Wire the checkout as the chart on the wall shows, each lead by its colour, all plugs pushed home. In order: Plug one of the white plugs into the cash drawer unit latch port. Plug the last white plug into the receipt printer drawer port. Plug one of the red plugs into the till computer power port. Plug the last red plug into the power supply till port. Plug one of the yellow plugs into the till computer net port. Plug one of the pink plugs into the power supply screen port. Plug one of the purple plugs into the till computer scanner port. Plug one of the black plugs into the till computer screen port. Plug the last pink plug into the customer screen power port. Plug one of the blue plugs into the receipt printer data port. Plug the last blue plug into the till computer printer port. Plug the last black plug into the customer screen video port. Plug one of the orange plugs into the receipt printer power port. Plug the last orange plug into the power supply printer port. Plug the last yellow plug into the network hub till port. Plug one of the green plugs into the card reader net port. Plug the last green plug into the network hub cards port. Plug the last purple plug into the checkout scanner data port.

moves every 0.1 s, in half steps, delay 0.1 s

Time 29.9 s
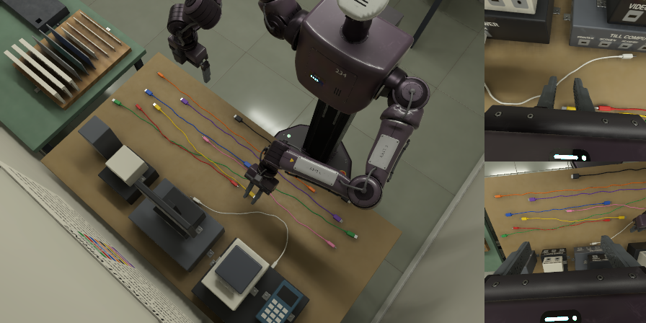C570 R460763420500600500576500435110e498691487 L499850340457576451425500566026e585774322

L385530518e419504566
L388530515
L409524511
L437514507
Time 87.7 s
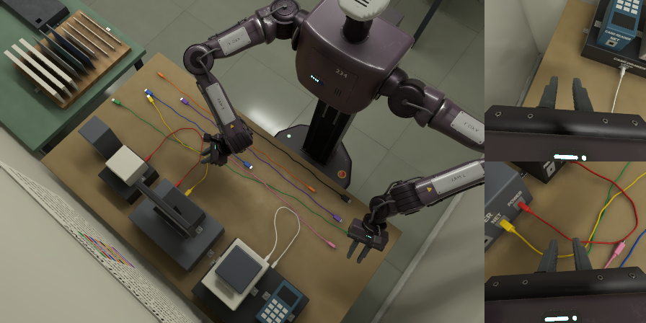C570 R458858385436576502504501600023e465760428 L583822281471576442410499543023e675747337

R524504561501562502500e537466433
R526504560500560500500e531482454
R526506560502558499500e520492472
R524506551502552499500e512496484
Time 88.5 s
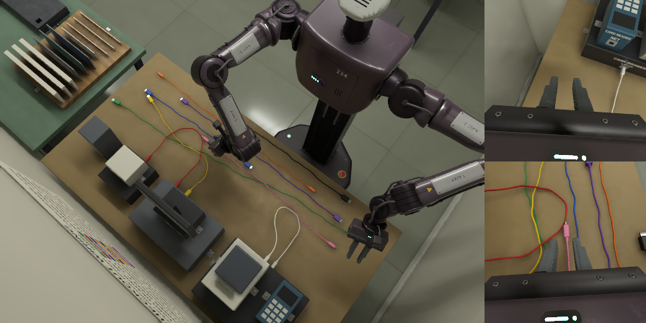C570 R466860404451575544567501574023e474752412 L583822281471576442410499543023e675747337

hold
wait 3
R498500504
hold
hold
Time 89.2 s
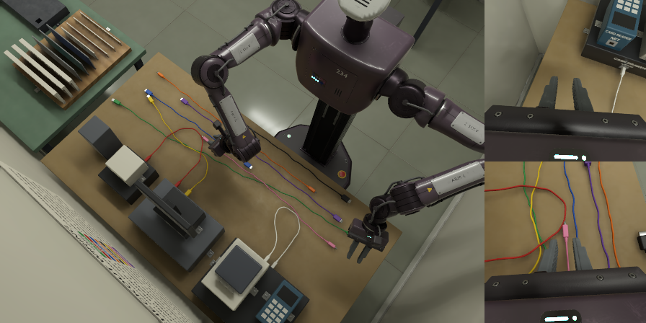C570 R466860404451575544567500574023e474752412 L584822281471576442410499543023e675747337

hold
R486518518499500498500e498502501
R471538531
R465544536499500498500
R468542533497500497500
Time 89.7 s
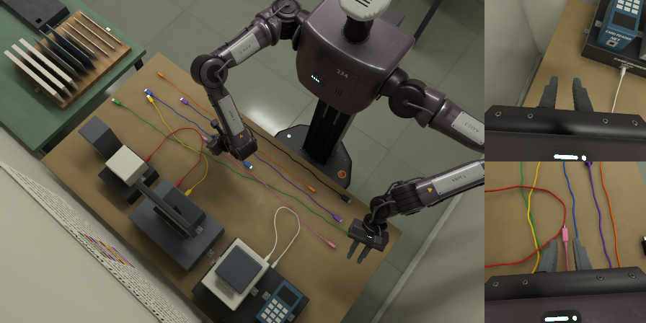C570 R463864407452576544567500574023e473753413 L584822281471576442410499543023e675746337

R480534520
R494524508
R501516502500498500500
R503510500
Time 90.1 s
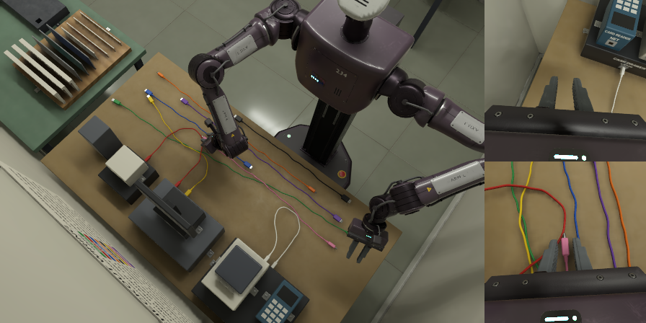C570 R458872411453577543568500574023e472757416 L583822281471576442410499544023e675746337

R501504502
hold
R498500504500500500477
hold
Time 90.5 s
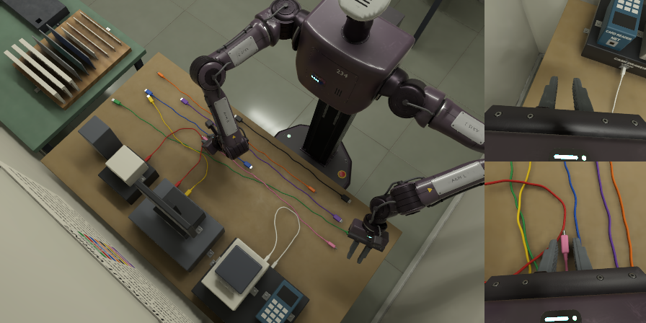C570 R459874411453577543567500574023e472759415 L584823281471576442410499543023e675746337

hold
hold
hold
hold
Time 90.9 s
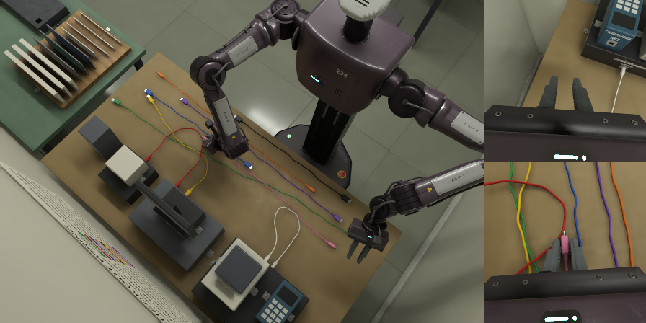C570 R459874411452577543567500574012e472759415 L583822281471576442410499543023e675746337

hold
hold
R486474493500492500500
R471448483500482500500
R453436477500470500500
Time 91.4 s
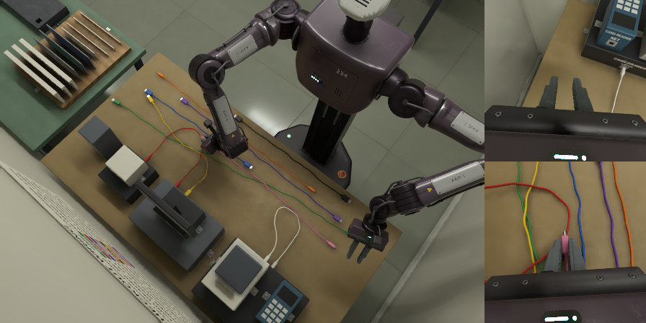C570 R456870409450577541563500577011e472757416 L583822281471576442410499543023e675746337

R438436480500458500500e474444544
R431454491500452500500e463464573
R432476501497448500500e459486587
R433490506498446501500e464488601
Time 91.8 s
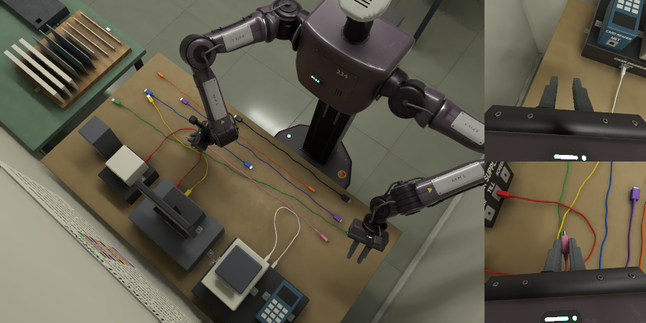C570 R443859405440577523535499594011e466746426 L584823281471576442410499543023e675747337

R436498509500448500500e470494611
R440502510500450500500e478498620
R447502509497452500500e486504627
R448500508497454500500e500514636
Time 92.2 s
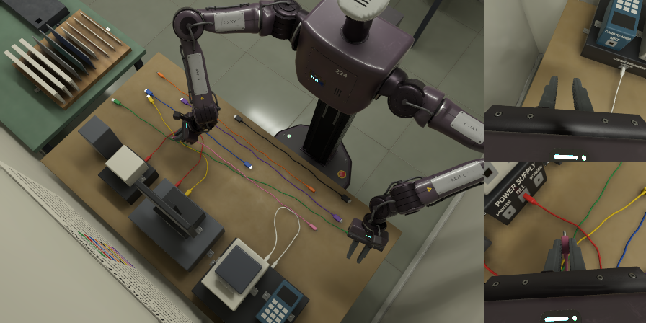C570 R429858407436577499497499600011e458744450 L583822281471576442410499543023e675747337

R448500511500454500500e511524631
R445500511498452501500e518524612
R443500510497448500500e521520591
R440502507497446500500e518520566
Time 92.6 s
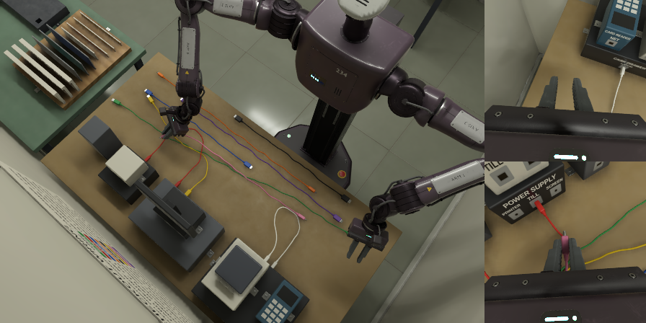C570 R417858408441577476462499593011e460748477 L583822281471576442410499543023e675746337

R437506504497446500500e512520538
R434518494498450501500e500526500 Le499508496
R429536474500460500500e486538454
R439546463500474500500e480546432
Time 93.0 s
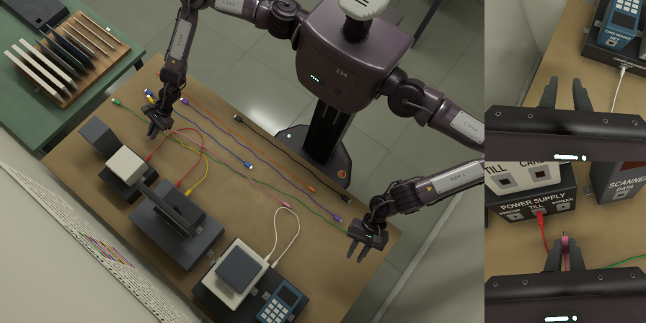C570 R402861408454577455430500572011e462753486 L583822281471576442410499543023e675747337

R461540465e488544444
R483524478
R498508491
hold
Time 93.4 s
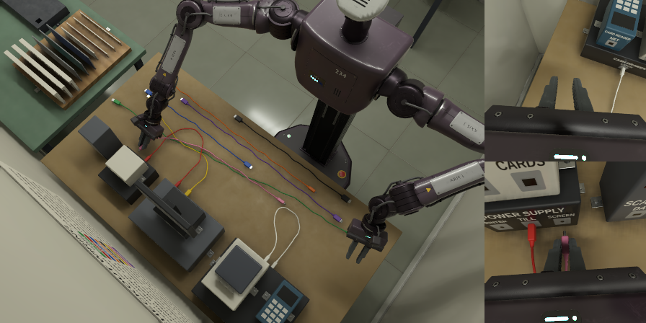C570 R394869401458577452425500566011e460761475 L583822281471576442410499543023e675747337

hold
hold
hold
hold
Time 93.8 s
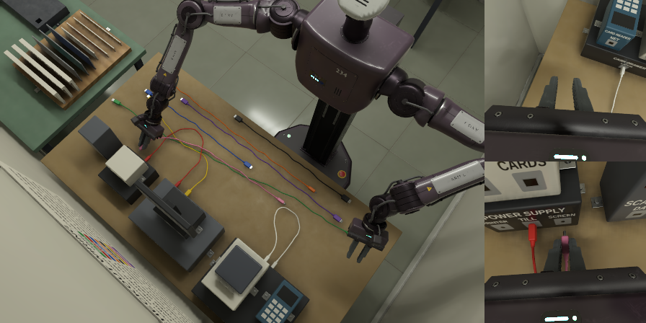C570 R394869401458577452425500566011e460761475 L583822281471576442410499543023e675747337

R504500499
R504498499
hold
hold
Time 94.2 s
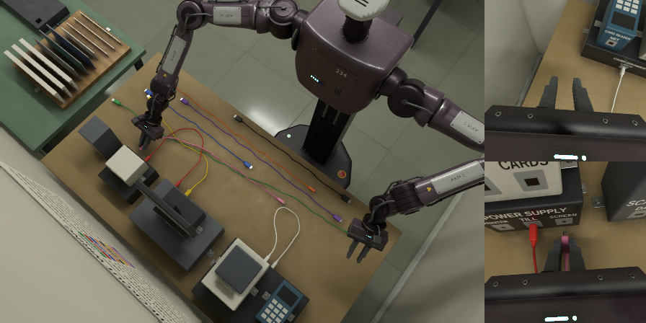C570 R394869401458577452425500566011e460761474 L583822281471576442410499543023e675747337

hold
R500498500
R497496497
R495496494e500510494
R493496492e502512496
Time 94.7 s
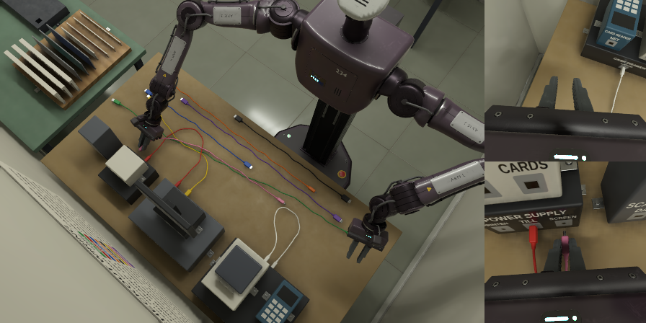C570 R394869400458577452425500566011e459761474 L583822281471576442410499543023e675747337

R495496494
R495496494
R495496494
R495498494
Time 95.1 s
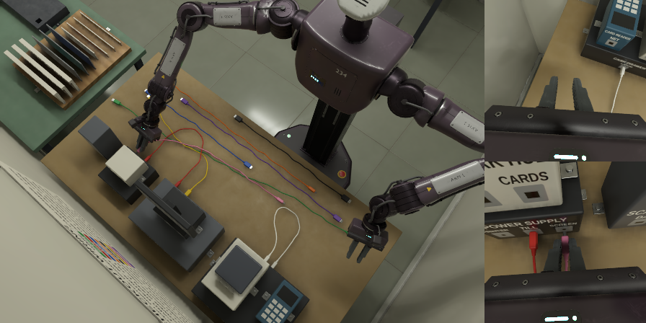C570 R392868398458577452425500566011e460763473 L583822281471576442410499543023e675747337

R495498494
R493498492
R491498489
R489498488
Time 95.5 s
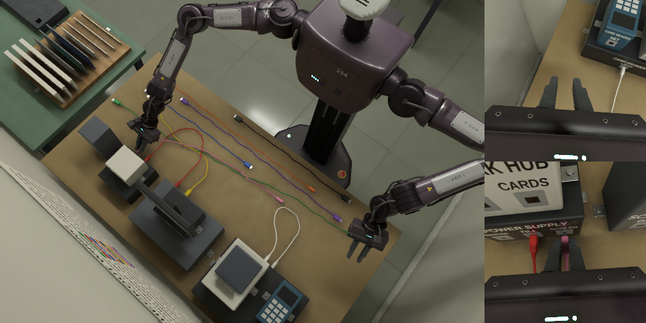C570 R391869397458577452425500566011e459763471 L584822281471576442410499544023e675747337

R488498486
R487498485
R483498483
R481498482
